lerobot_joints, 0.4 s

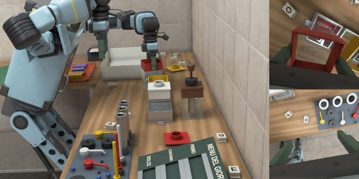R joints 33 108 22 125 -57 102 -139, 311 -389 348, 0 0 -100, 0 -100 0, 110. L joints 113 16 -84 91 88 -95 88, 493 22 164, -1 -1 -100, 22 -98 0, 90. Torso joints 423. Base. Camera 481 -1792 684, -4 94 -33, 100 2 -6
{"right_j1.pos": 32.8, "right_j2.pos": 108.1, "right_j3.pos": 22.1, "right_j4.pos": 125.0, "right_j5.pos": -57.3, "right_j6.pos": 102.5, "right_j7.pos": -138.9, "right_grip.pos": 100, "left_j1.pos": 112.6, "left_j2.pos": 15.5, "left_j3.pos": -84.3, "left_j4.pos": 91.0, "left_j5.pos": 88.3, "left_j6.pos": -94.8, "left_j7.pos": 87.7, "left_grip.pos": 82, "t1.pos": 423.0, "forward.pos": 0.0, "left.pos": 0.0, "turn_left.pos": 0.0}

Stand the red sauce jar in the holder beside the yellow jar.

{"right_j1.pos": 32.7, "right_j2.pos": 108.0, "right_j3.pos": 21.9, "right_j4.pos": 125.1, "right_j5.pos": -57.5, "right_j6.pos": 102.4, "right_j7.pos": -138.9, "right_grip.pos": 100, "left_j1.pos": 114.9, "left_j2.pos": 13.5, "left_j3.pos": -84.1, "left_j4.pos": 88.5, "left_j5.pos": 90.4, "left_j6.pos": -95.8, "left_j7.pos": 80.8, "left_grip.pos": 76, "t1.pos": 423.8, "forward.pos": -0.2, "left.pos": -0.1, "turn_left.pos": 0.0}
